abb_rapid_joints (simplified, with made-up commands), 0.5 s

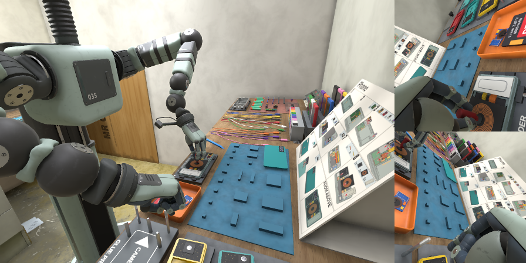R joints 140 53 0 119 -11 -3 -85, 462 -246 94, 14 14 -98, 69 69 20, 0, tips 18 37 68, 14 40 105, 5 36 63, -9 34 56. L joints 109 26 47 128 29 41 -40, 420 52 47, 7 -1 -100, -83 55 -6, 5, tips 12 -30 105, 20 -48 105, 5 -48 106, -9 -36 47. Torso joints 720. Base. Camera 614 -508 381, -29 88 -38, 95 29 -6
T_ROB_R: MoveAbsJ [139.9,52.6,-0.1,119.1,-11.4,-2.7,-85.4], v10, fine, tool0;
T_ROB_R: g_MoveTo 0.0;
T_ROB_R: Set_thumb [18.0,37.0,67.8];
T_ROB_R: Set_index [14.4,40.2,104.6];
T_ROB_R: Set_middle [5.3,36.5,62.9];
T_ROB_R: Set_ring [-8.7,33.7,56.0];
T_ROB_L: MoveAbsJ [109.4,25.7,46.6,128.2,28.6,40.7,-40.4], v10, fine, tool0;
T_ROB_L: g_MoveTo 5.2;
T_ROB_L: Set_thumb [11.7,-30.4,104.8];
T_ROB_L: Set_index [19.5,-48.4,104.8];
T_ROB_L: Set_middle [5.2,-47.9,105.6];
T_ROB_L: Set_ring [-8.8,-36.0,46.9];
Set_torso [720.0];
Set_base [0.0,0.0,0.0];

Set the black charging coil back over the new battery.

T_ROB_R: MoveAbsJ [139.7,52.5,0.0,118.9,-11.4,-2.8,-85.4], v10, fine, tool0;
T_ROB_R: Set_thumb [17.9,37.1,67.9];
T_ROB_R: Set_index [14.4,39.4,104.5];
T_ROB_R: Set_middle [5.3,36.2,63.0];
T_ROB_R: Set_ring [-8.7,33.4,56.7];
T_ROB_L: MoveAbsJ [111.5,20.4,48.5,122.3,35.8,28.3,-33.8], v50, fine, tool0;
T_ROB_L: g_MoveTo 0.0;
T_ROB_L: Set_thumb [12.4,-40.2,102.0];
T_ROB_L: Set_index [18.5,-43.3,102.9];
T_ROB_L: Set_middle [5.1,-44.0,103.7];
T_ROB_L: Set_ring [-8.7,-35.8,47.2];
Set_base [0.0,-0.1,0.0];
